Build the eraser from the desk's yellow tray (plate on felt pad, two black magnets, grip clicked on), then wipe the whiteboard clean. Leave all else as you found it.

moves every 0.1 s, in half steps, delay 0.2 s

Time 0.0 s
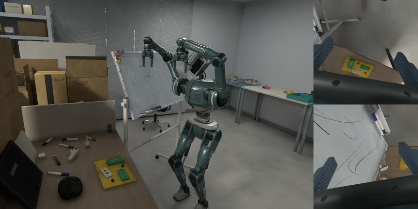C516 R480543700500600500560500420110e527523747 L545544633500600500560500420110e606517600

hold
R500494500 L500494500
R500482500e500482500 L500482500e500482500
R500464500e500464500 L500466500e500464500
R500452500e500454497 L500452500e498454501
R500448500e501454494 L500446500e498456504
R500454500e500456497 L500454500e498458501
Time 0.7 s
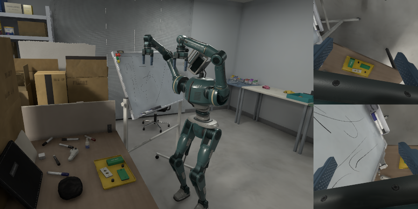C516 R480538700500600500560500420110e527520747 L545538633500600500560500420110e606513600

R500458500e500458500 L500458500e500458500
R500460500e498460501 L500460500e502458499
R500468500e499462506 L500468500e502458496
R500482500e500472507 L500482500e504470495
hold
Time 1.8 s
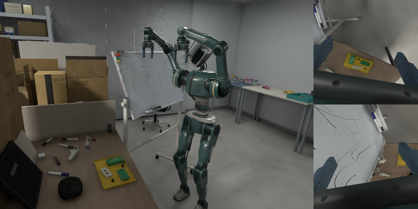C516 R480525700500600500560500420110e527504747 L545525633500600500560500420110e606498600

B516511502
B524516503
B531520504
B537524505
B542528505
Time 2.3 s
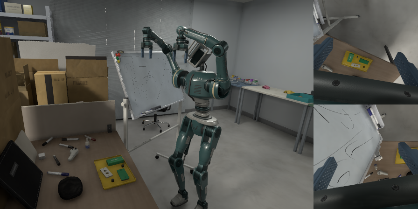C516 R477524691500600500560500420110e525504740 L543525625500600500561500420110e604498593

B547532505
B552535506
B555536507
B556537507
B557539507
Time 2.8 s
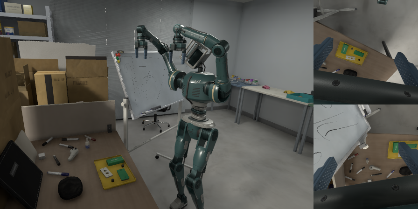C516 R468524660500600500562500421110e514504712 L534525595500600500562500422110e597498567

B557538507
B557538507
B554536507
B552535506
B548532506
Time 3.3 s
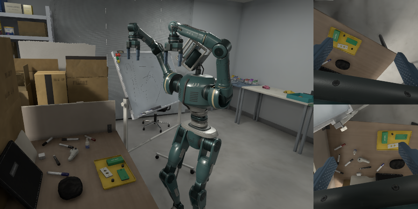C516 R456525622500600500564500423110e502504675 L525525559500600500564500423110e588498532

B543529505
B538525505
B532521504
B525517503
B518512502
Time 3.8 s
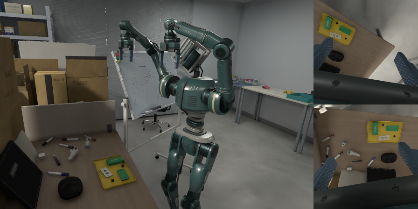C516 R448525592500600500565500424110e492504645 L518525530500600500566500425110e581498504

B511507501
hold
hold
hold
hold
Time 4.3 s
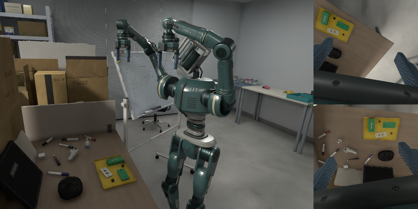C516 R446525584500600500566500425110e489504634 L516525522500600500566500425110e579498494

hold
hold
hold
R493514480498506491460e476506488
R486532458498514481460e457512472
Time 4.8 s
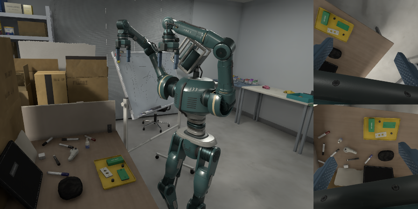C516 R446525584500600500566500425110e489504635 L516525523500600500566500425110e579498494

R476548438497522472460e439522461
R473558428495526469462e426536458
R474568425491526467500e420550463
R478574427489524468500e425558473
R481578432484522472500e439556488
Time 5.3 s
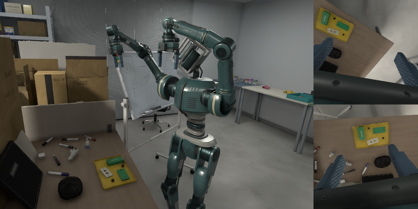C516 R441535570520598495551485415072e477509627 L516525523500600500566500425110e579498494

R483586438480522477500e450560507
R490594450474518485500e462562533
R496602461470516493500e472564553
R502604476468512501500
R506604488469508508500
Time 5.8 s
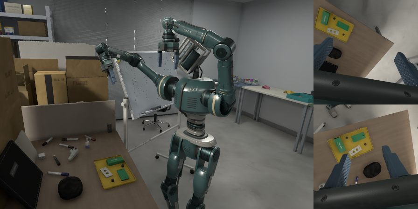C516 R437559554538589473529461412057e461524626 L516525523500600500566500425110e579498494

R512606499468506517500
R514606509468504524500
R517602520470502527500
R519596526473502530500
R523594530478502534500
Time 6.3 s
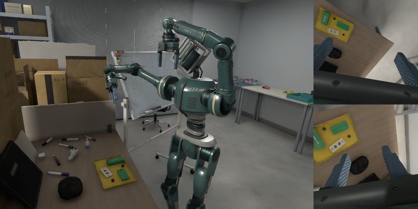C516 R440587553525581447530442425057e460544646 L516525523500600500566500425110e579498494

R525596534479502538500
R524594539481502539500
R525590544484502539500e610664540
R525592551488504541500
R526592555492506543500
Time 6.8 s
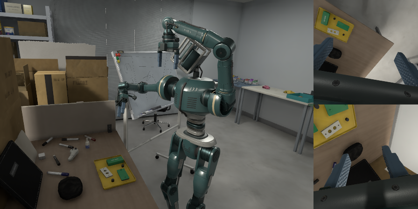C516 R447611561499572431549440437057e474584665 L516525523500600500566500425110e579498494

R526590555495510541500
R524590552499514536500
R514596539504522522500
R502596519508532504500
R484586482510544480500
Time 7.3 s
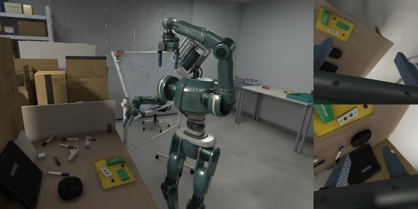C516 R454635575468562428563457435057e515610671 L516525523500600500566500425110e579498494

R470572450510552460500
R461560431510554453500
R461554427511552452500
R463552423513552453500
R465550423512552456500
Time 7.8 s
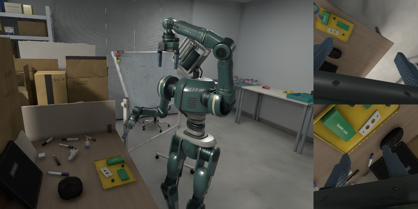C516 R448655565462578450518453414057e517631652 L516525523500600500566500425110e579498494

R468550424513552460500
R470550423514552462500
R470550423517552462500
R471552422518552464500
R474550425518550467500
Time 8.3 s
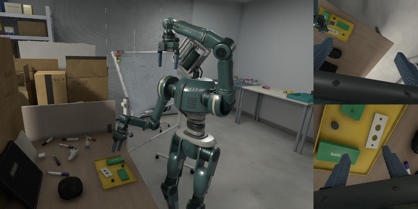C516 R439669544477594476461469414057e499643614 L516525523500600500566500425110e579498494

R477544432517544472500
R481538444516538478500
R485530456512532483500
R492518476506518491500
hold
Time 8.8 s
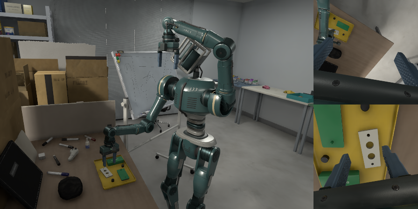C516 R433681526498600498424497435057e488634582 L516525523500600500566500425110e579498494

hold
hold
R484524519
R471548534
R469552538
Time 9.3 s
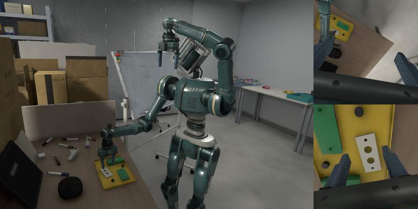C516 R432682525500600499421500439057e486631577 L516525523500600500566500425110e579498494

R476538528
R486534515
R495536504
R500530500
R502520499
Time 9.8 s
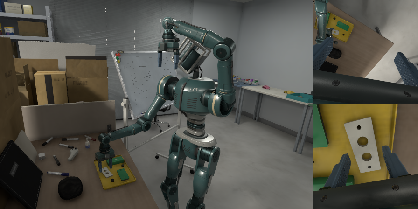C516 R426694532500600500421500439057e483631580 L516525523500600500566500425110e579498494

hold
R500502500
hold
R500500500500500500460
R500500500500500500460
R500500500500500500460
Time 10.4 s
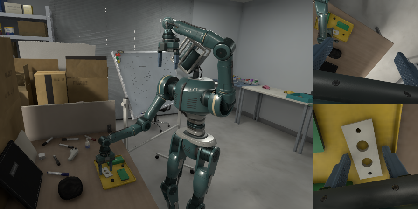C516 R426698532500600500421500439057e483630580 L516525523500600500566500425110e579498494

R500500500500500500460
R500500500500500500490
R500500500500500500490
R500490500500500500490
R500474500
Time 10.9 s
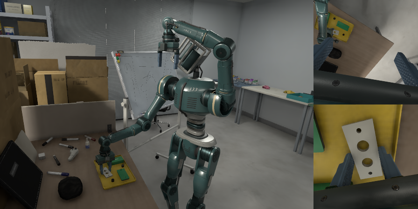C516 R426698532500600500421500439044e483630580 L516525523500600500566500425110e579498494

R505456496500502500500
R516446488502508499500
R537456473502512499500
R558480457500516500500e531510485
R567500450500516500500e537510480
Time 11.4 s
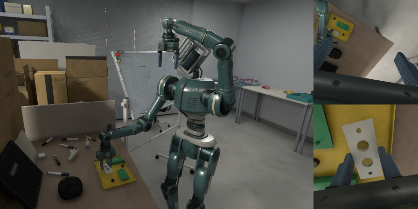C516 R428688530500600500419500442044e484631580 L516525523500600500566500425110e579498494

R560504453500516500500e536508478
R550504463500514500500
R538504471500510500500
R526504481
R513502490502502499500
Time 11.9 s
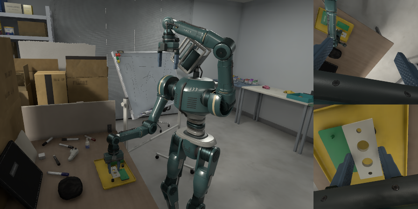C516 R443688519500600500412500453044e493634575 L516525523500600500566500425110e579498494

hold
hold
R500500500
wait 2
R516504521
R528510541
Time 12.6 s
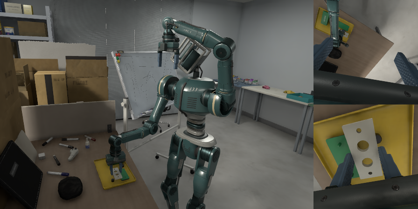C516 R446688517500600500411500455044e495634573 L516525523500600500566500425110e579498494

R532512546
R526510538
R520508527500500500500
R514508519
R508510511
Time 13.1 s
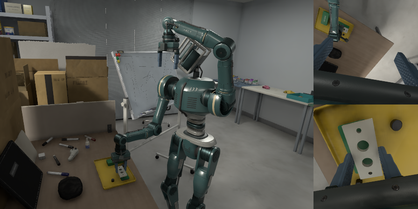C516 R452690526500600500411500455044e502639581 L516525523500600500566500425110e579498494

R504514505
R500516500
R500516500
R500514500
R500514500
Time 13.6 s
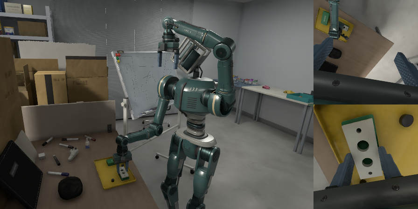C516 R454694528500600500411500455044e504641583 L516525523500600500566500425110e579498494

hold
hold
hold
R500502500500500500510
hold
hold
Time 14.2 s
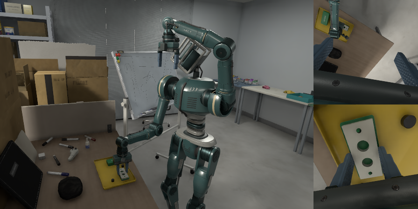C516 R454696528500600500411500455044e504641584 L516525523500600500566500425110e579498494

hold
R500490500
R500476500
R496460491500500500478
R485446474
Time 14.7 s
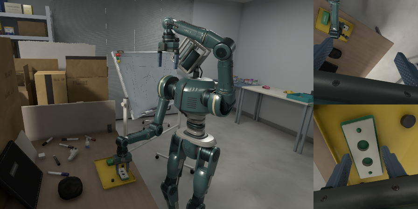C516 R454694528500600500411500455054e504641584 L516525523500600500566500425110e579498494

R474452455
R464476442
R463496440
R467502445
R473504453
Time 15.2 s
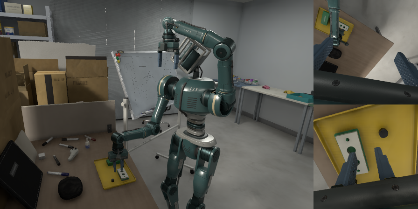C516 R448685518500600500411500455032e499636575 L516525523500600500566500425110e579498494

R478502464
R485502476
R490500487
hold
hold
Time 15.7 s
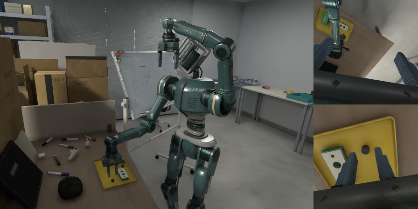C516 R442686508500600500411500455032e491627566 L516525523500600500566500425110e579498494

hold
R500516510
R499530518
R496532521
R496526515
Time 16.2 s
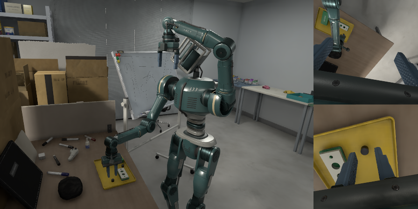C516 R442688509500600500411500455032e490627566 L516525523500600500566500425110e579498494

R500526510
R501526504
R500520500
R499512498
R499506498
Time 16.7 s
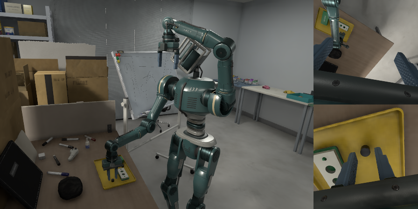C516 R441695512500600500411500455032e491628568 L516525523500600500566500425110e579498494

hold
hold
R500500500500500500468
hold
hold
hold
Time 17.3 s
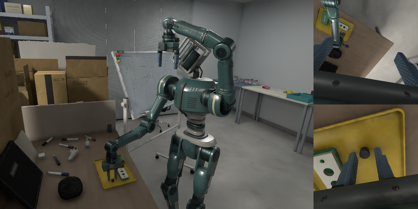C516 R441696512500600500411500455026e490628567 L516525523500600500566500425110e579498494

hold
hold
R500496500
R500482500
R502468503e500506510
R506452511e506514518
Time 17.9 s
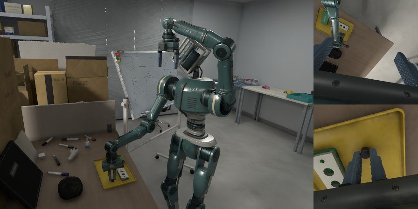C516 R441696512500600500411500455016e490628567 L516525523500600500566500425110e579498494

R512448523
R523470545
R535498564
R536512565
R532510556
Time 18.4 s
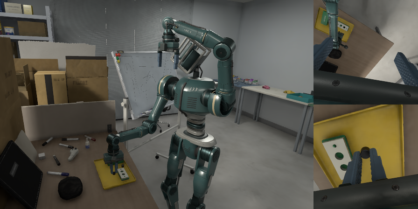C516 R444686517499600499411499455016e494633573 L516525523500600500566500425110e579498494

R523508545
R518508534
R510506517
R506502508
hold
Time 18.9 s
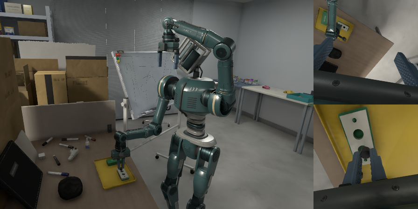C516 R451688530500600499411500455016e503641585 L516525523500600500566500425110e579498494

hold
hold
R499512498
R500524497
R500522500
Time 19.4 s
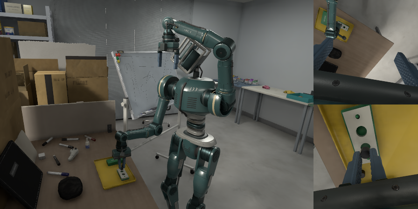C516 R452689531500600500411500455016e504641586 L516525523500600500566500425110e579498494

R500514503
R500512503
R500512500
hold
hold
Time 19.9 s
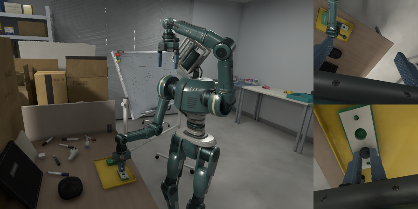C516 R452693532500600500411500455016e504641586 L516525523500600500566500425110e579498494

hold
R500500500500500500511
hold
hold
hold
R500492500
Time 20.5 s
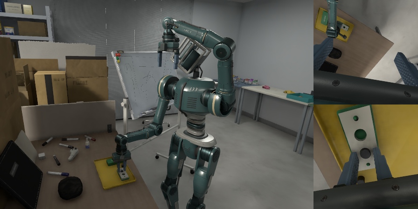C516 R452694531500600500411500455027e504641586 L516525523500600500566500425110e579498494

R500478500
R500460510
R496448528500500500497e496504521
R495460546
R493486558
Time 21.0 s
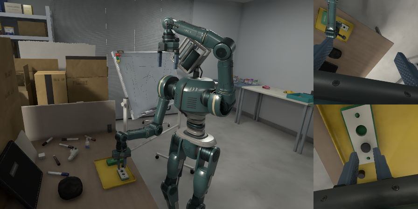C516 R452688533500600499411500455027e504641586 L516525523500600500566500425110e579498494

R493504555
R493510545
R497508530
R498504514
R499502506
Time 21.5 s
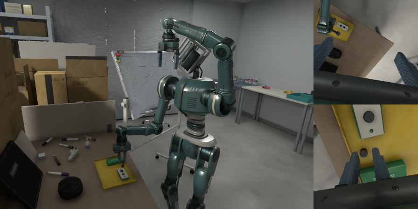C516 R450686546500600500411500455024e505644595 L516525523500600500566500425110e579498494

hold
hold
hold
R499514508
R500528517
R500530520
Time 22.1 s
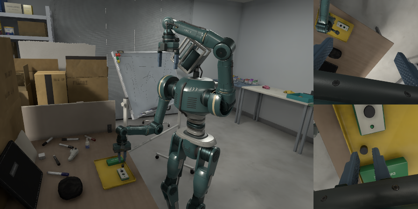C516 R450686547500600500411500455024e505644596 L516525523500600500566500425110e579498494

R499526516
R500524507
R501526502
R499522498
R500514500
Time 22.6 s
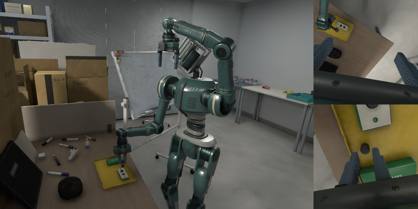C516 R450693551500600500411500455024e507644599 L516525523500600500566500425110e579498494

R500506500
hold
hold
R500500500500500500476
hold
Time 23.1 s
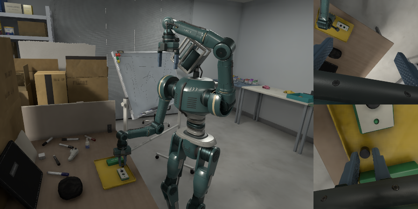C516 R450696551500600500411500455024e507645599 L516525523500600500566500425110e579498494

hold
hold
R499496498
R500480500
R500462497
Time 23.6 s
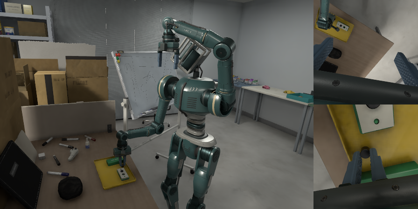C516 R450696551500600500411500455016e507645599 L516525523500600500566500425110e579498494

R504452482
R509452461
R514472435e488492457
R516498418e489490448
R518510417
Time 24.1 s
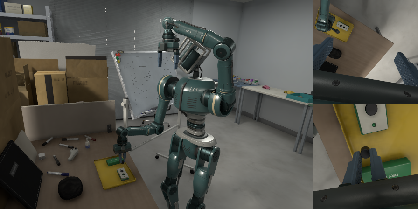C516 R451687547500600499411500455016e506644596 L516525523500600500566500425110e579498494

R516510428
R513508443
R508506457
R505502476
R503502490500500500500
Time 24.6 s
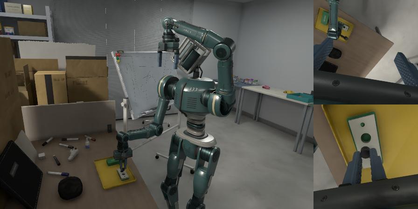C516 R455688528500600500411500455016e504641583 L516525523500600500566500425110e579498494

hold
hold
hold
R500510500
R500520500
R500520503
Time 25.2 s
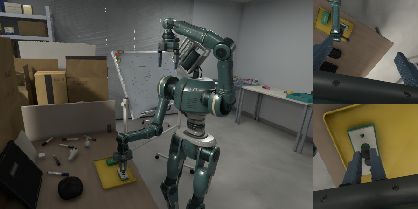C516 R456689524500600500411500455016e504640581 L516525523500600500566500425110e579498494

R500514503
R498512501
R500512500
hold
R500502500
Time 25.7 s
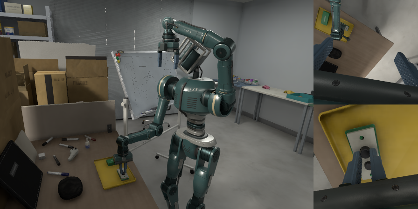C516 R455693525500600500411500455016e504640581 L516525523500600500566500425110e579498494

hold
hold
R500500500500500500511
hold
hold
hold
